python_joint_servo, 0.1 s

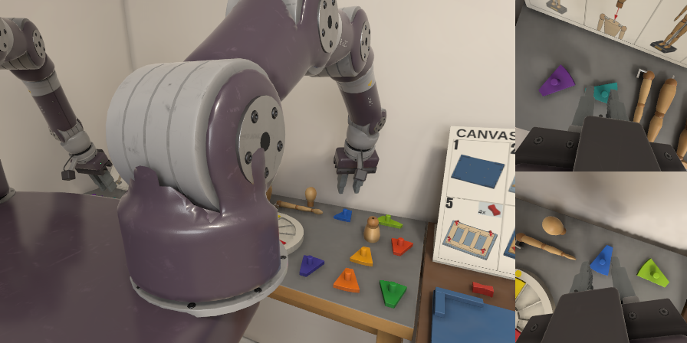R joints 10 56 23 47 27 32 -52, 683 -244 93, 43 17 -89, 37 -93 0, 31. L joints 36 45 33 63 44 22 -73, 546 469 66, 46 1 -89, 2 -100 0, 22. Torso joints 699. Base. Camera -139 -314 383, 89 36 -29, 37 -93 -2
right.servo_j([0.176, 0.976, 0.406, 0.827, 0.473, 0.561, -0.908])
right.gripper.move(0.031)
left.servo_j([0.627, 0.778, 0.583, 1.097, 0.767, 0.382, -1.279])
left.gripper.move(0.022)
torso.move(0.699)
base.move(0.000, 0.000, 0.000)

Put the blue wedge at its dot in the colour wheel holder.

right.servo_j([0.163, 1.106, 0.378, 0.741, 0.476, 0.533, -0.907])
left.servo_j([0.627, 0.779, 0.582, 1.097, 0.766, 0.383, -1.279])
